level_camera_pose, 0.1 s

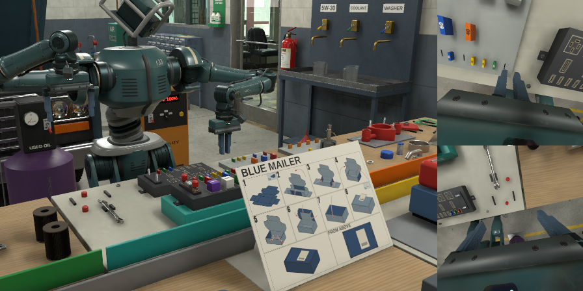R -431 306 1320, 0 100 -1, -84 0 -54, 110. L 21 512 1620, 0 100 -1, -84 0 -54, 14. Base. Camera 1431, 0 29 96, 100 0 0
R392576580500600499416500446110 L505628655500600499416500446014 B500500500

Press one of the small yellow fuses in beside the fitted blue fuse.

R392577580 L515630661501600500416500446014
